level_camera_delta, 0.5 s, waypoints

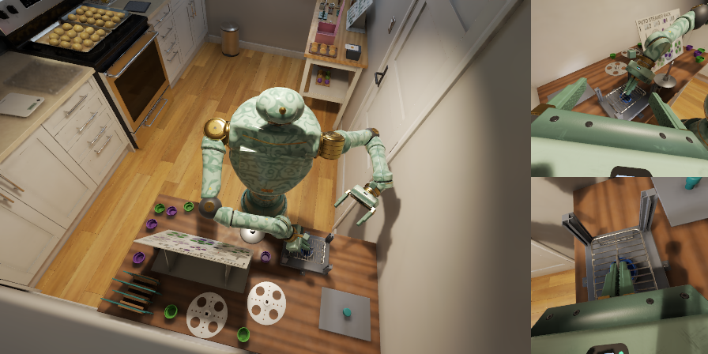R 269 1089 359, 68 72 -15, -22 0 -98, 4. L 408 904 442, -72 34 -61, -55 27 79, 110. Base. Camera 1164, 6 83 56, 100 -7 0

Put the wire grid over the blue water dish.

R500503501500500500520 L500500500 B500500500
